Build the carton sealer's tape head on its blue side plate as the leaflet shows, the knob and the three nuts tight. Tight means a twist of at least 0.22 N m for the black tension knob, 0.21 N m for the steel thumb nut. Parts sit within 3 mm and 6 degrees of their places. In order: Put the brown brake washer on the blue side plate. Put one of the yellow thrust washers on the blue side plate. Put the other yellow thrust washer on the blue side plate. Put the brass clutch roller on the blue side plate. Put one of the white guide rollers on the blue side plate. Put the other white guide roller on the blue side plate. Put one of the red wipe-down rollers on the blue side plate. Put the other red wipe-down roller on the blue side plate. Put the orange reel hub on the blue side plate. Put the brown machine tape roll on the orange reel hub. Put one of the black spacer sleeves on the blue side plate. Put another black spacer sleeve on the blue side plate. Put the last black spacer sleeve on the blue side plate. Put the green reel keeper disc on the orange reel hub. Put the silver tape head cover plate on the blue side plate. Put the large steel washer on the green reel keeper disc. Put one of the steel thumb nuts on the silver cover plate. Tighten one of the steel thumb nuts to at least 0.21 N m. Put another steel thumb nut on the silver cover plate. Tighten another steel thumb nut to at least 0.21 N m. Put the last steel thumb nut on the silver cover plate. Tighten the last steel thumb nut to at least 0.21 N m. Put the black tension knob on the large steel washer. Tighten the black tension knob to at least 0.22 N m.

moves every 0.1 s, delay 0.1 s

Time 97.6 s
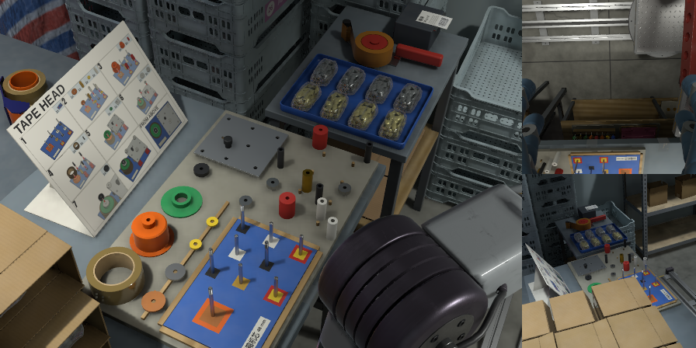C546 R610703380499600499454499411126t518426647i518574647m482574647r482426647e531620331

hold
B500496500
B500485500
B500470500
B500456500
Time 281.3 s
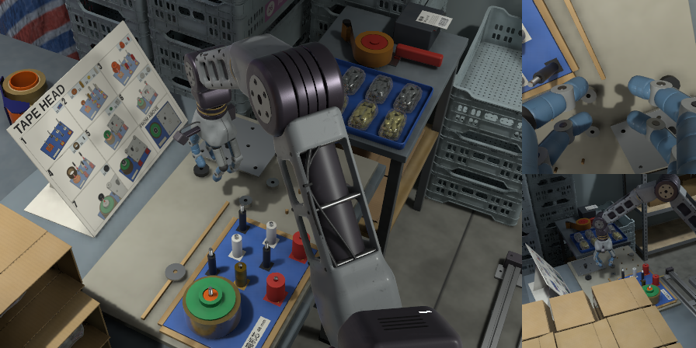C546 R477754503500600499434500575035t519475647i518525647m482525646r482475646e512644430

R500511563501516500500
R499514562501516500500
R499516556501515500500
R500518548501513500500
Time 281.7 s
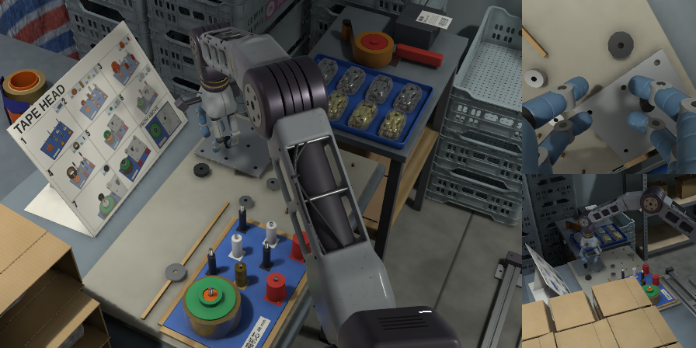C546 R477760532500600500456501590035t519475647i518525647m482525646r482475646e510662448

R500519535501510501500
R499519523501508501500
R499515513
R500511507
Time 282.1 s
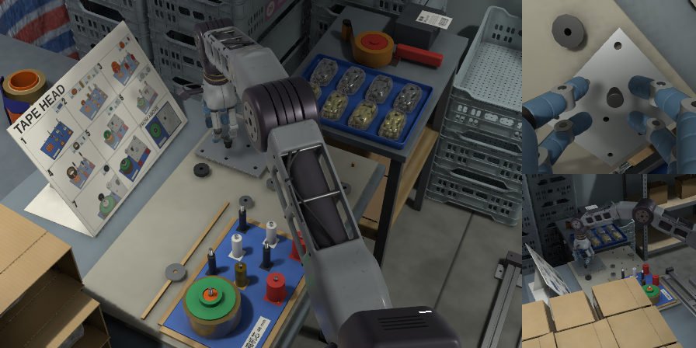C546 R477767545500600500469500595035t519475647i518525647m482525646r482475646e508680459

R500506502
hold
hold
hold
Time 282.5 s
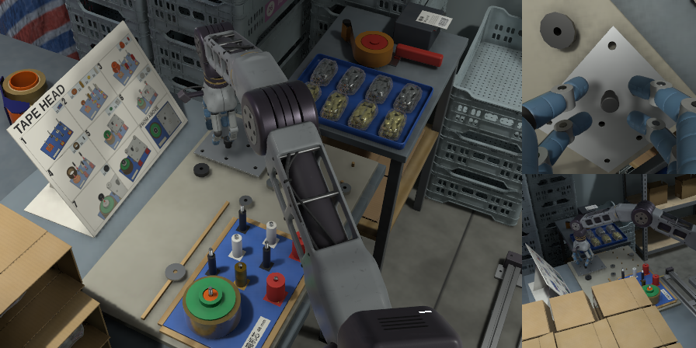C546 R477770546500600500469500595035t519475647i518525647m482525646r482475646e508683460

R500500500
R500502500
R500505500500501499500
R499506500
R499506500500500500500
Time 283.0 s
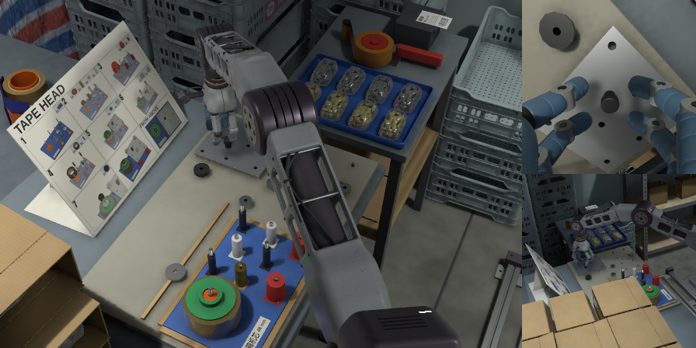C546 R477771546500600500470500595035t519475647i518525647m482525646r482475646e508683460

R500506500
R500507500
R500506500
R500506500
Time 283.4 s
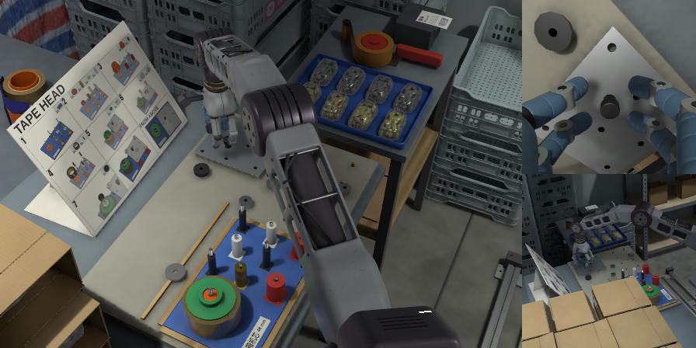C546 R477773546500600500470500595035t519475647i518525647m482525646r482475646e508684461

R500505500
R500506500
R500505500
R500506500
